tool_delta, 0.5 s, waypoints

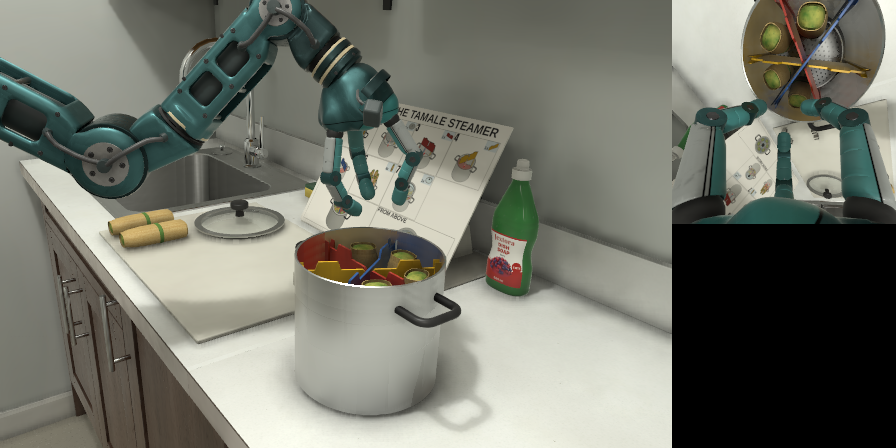R 51 224 708, 21 98 2, -92 19 35, 47, tips 0 -32 153, 27 16 152, -27 16 153. Camera 449, 1 35 94, 100 -2 0

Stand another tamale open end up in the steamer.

R453697497529493472501t500500500i501500500m500500500
